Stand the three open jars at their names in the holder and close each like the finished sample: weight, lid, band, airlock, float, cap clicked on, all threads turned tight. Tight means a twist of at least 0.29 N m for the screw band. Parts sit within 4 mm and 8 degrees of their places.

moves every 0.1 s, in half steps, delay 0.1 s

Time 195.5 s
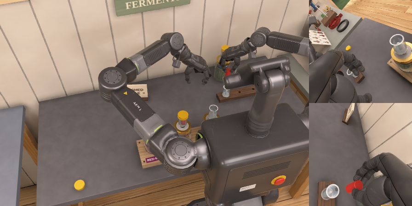C548 R577739513500600500405500532013t515532624i524560625m506560625r490543556l478542551e662683461 L534721477500600499400500506046t515483624i524422625m506422625r490460566l479461559e456674427

R497492497500498500500 L498500500
R497474487500494500500t502520493i497486494
R494450474500486500500
R493434453500478500500
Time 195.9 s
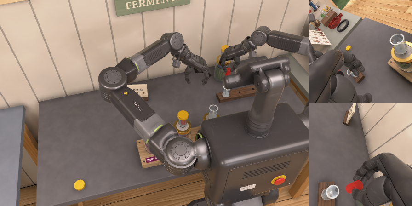C548 R576737512500600500404500530013t515532624i524559625m506560625r490543556l478542551e662683461 L534722477500600499400500506046t515483624i524422625m506422625r490460566l479461559e456674427

R488424431500470500500 L499496496
R484418407500462500500e512470486
R480416390500454500500
R480418382500450500500
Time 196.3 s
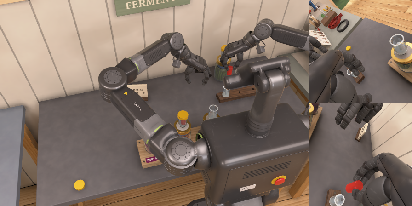C548 R574722498500600500400500509013t515532624i524559625m506560625r490543556l478542551e664679459 L534721477500600499400500506046t515483624i524422625m506422625r490460566l479461559e456674427

R479420377498446500500 L504500501
R478424373498446500500e487470501 L518510511500498500500
R478432373498448500500e483470504 L537522524
R479448375498452500500e482476506 L555532536500496500500
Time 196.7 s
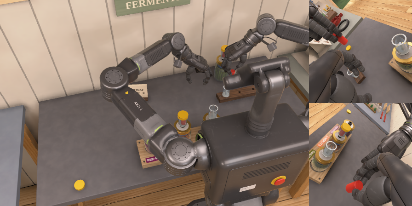C548 R570708474500600501403500474013t515532624i524559625m506560625r490543556l478542551e664674458 L536723478500600499400500505046t515483624i524422625m506422625r490460566l479461559e457674428

R481474386498460500500e482484508 L569540546500494500500
R484506405498468500500 L585548556502490500500
R488528431498474500500 L595556565502488500500
R493540461498482500500 L599560566502488499500e603532552
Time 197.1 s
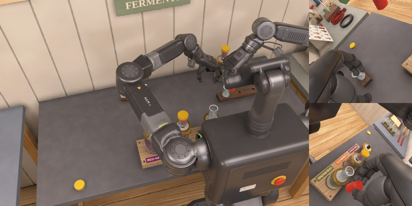C548 R567704454501600501413501450013t515532624i524559625m506560625r490543556l478542551e662670459 L550731488499600499400499501046t515483624i524422625m506422625r490460566l479461559e469678437

R496534483498490500500 L597564565502488499500
R499520494 L589564559502490499500
R499506496500498502500 L578562550502490499500
L560560540502492499500e583558516
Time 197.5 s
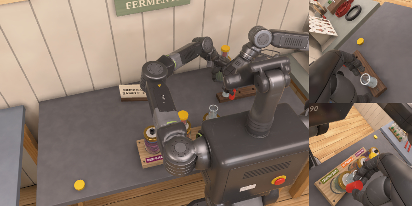C548 R567710451501600500417500445013t515532624i524559625m506560625r490543556l478542551e660673460 L569744501500600499400500493046t515483624i524422625m506422625r490460566l479461559e490685446

L543554527502494500500e563560505
L523546516502496500500e541554502
L511534507
L501518502
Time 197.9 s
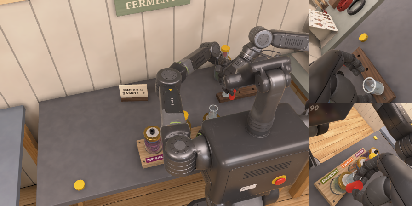C548 R567710451500600500417500444013t515532624i524559625m506560625r490543556l478542551e661673460 L577754506500600499401500490046t515483624i524422625m506422625r490460566l479461559e503696448

hold
R499496498t504521493
hold
hold
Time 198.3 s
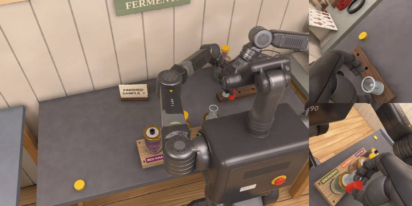C548 R567710451500600500417500444013t515532624i524559625m506560625r490543556l478542551e661673460 L577756507500600500401500489046t515483624i524422625m506422625r490460566l479461559e504698448

L499506498
L499516496502500500500
L499526496
L499526498
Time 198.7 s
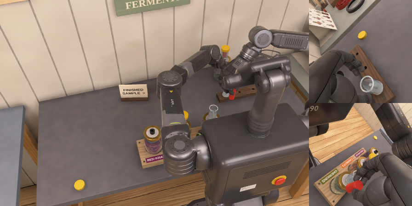C548 R567710451500600500417500444013t515532624i524559625m506560625r490543556l478542551e661673460 L577758507500600500401500489046t515483624i524422625m506422625r490460566l479461559e504699448

L499524498
L499522498t500499500i500501500m500501500
L499524498t500495500i500504500m500505500
L499524498
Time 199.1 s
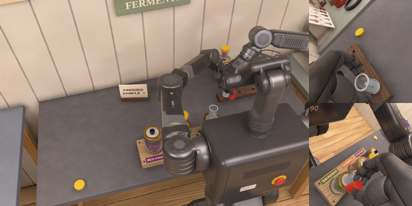C548 R567710451500600500417500444013t515532624i524559625m506560625r490543556l478542551e661673460 L577763506500600500401500489046t515483624i524422625m506423625r490460566l479461559e505703447

L499516498t500496500i500504500m500505500
L499506498t500497500i500504500m500505500
Lt500497500i500504500m500505500
Li500504500m500505500
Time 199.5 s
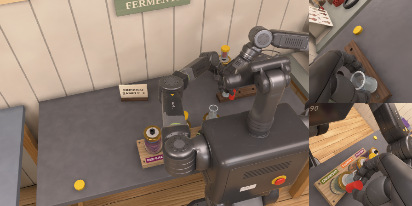C548 R567710451500600500417500444013t515532624i524559625m506560625r490543556l478542551e661673460 L577767507500600500401500489034t515478624i524428625m506430625r490460566l479461559e505705447

Lt500497500i500504500m500505500
Lt500501500i500504500m500500499
Lt500498500i500501500m500501499
L499498498t501489498i500503499m500505498r500500498l500500499
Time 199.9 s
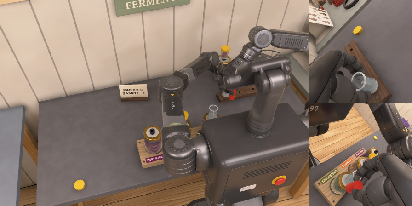C548 R567710451500600500417500444013t515532624i524559625m506560625r490543556l478542551e661673460 L577767507500600500401500489032t515479624i524432625m506432625r490460566l479461559e505705447

Lt502480495i499506498m500509497r500500497l501500497
Lt502478494i499509497m500510496
Li499510497m500511496r500500497l501499497
L499490498r500500497l501500497
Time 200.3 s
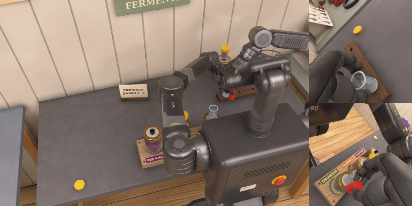C548 R567710451500600500417500444013t515532624i524559625m506560625r490543556l478542551e661673460 L577767507500600500401500489028t515475624i524431625m506433625r490460563l479461557e506705447

L499470498r500500497
L497446495i498510498r500500497l500500498
L490422489e472452504
L475412477500502498500r500499497l500499498e452444503
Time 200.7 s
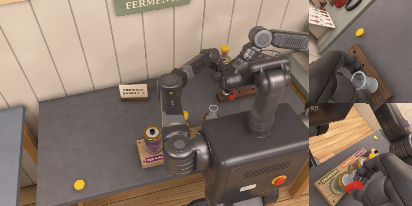C548 R567710451500600500417500444013t515532624i524559625m506560625r490543556l478542551e661673460 L577760506500600500401500489028t515476624i524432625m507434625r491460560l479461554e504702447

L447410456500506500500e414442489
L421416435500508500500e388448479
L406424421500510500500r499499499l500499499e378456468
L401432418498512500500e381462456
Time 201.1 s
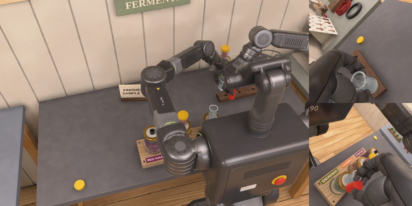C548 R567710451500600500417500444013t515532624i524559625m506560625r490543556l478542551e661673460 L566744498500600501400500493028t515476624i524432625m507434625r491459557l479460552e489691446

L399438416498512500500e391466451
L399440416498512500500r500499499l500499499e395468441
L398442413498514500500
R495500497 L398444413498514501500
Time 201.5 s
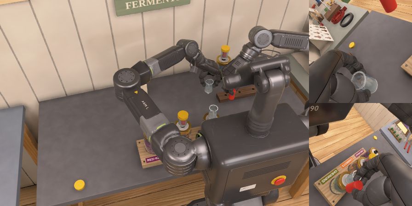C548 R567710451500600500417500444013t515532624i524559625m506560625r490543556l478542551e661673460 L550734484500600501400500500028t515476624i524432625m507434625r490459557l479459551e467684436

R479504493500496498500 L396448413498514501500
R461508490499492498500 L396446413498514500500e416486415
R444512486498486500500e437494532 L394450412498514500500e421488413
R434514482498482500500e430496534 L394454412498514501500e433492405
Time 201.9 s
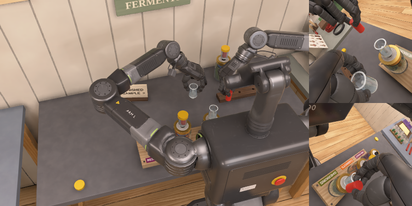C548 R562711450501600499419500441013t515532624i524559625m506560625r490543556l478542551e657673462 L528722465500600501400500510028t515476624i524432625m507434625r490458556l478458551e449681421

R436518482498482500500e428498532 L394458412498514501500e438498400
R449522483498484500500 L392466410498514501500e441502395
R467524490500488500500 L393476408498514501500
R485520494 L396488411498512500500
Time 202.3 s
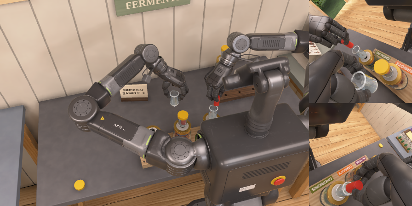C548 R552715447502600498426500433013t515532624i524559625m506560625r490543556l478542551e644673468 L510715450500600501402500517028t515476624i524432625m507434625r490458556l478458551e436680402

R497512497500498502500 L403510417500510500500
Ri497486495m501494498 L419534429498510501500
L443554449498508501500
L466562471498506501500
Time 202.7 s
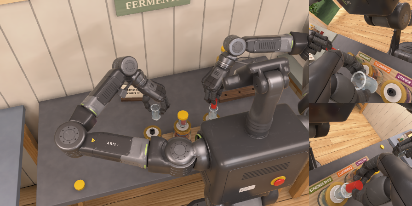C548 R549718447501600497428499431013t515532624i524559625m506560625r490543556l478542551e641675470 L491717434500600501403500524028t515476624i524432625m507434625r490458556l478458551e429685380

L484554488500504502500
L495540495
L500518498500502500500
hold
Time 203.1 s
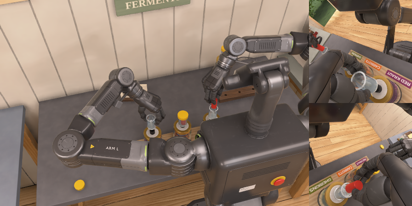C548 R549718447501600497427499431013t515532624i524560625m507561625r490543556l478542551e641675470 L486728430500600501404500527028t515476624i524432625m507434625r490458556l478458551e428689374

hold
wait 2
R504498501
R506500501 L506498501
Le501492504
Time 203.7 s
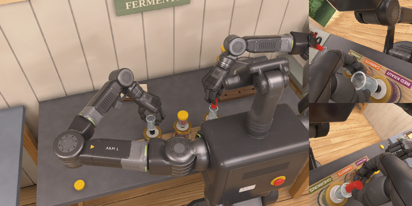C548 R549718447501600497427499431013t515532624i524560625m507561625r490543556l478542551e641675470 L486728430500600501404500528028t515476624i524432625m507434625r490458556l478458551e428689374

hold
R504498499
hold
hold
R502500499502500500500
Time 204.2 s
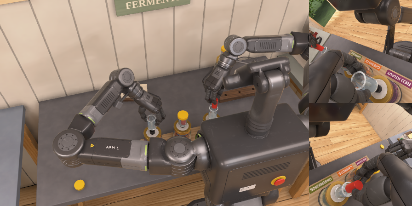C548 R550718447501600497427499431013t515532624i524560625m507561625r490543556l478542551e642675469 L486728431500600501404500528028t515476624i524432625m507434625r490458556l478458551e428688374

R501502496504500501500
R501506496506500501500
R500508498
R502510500
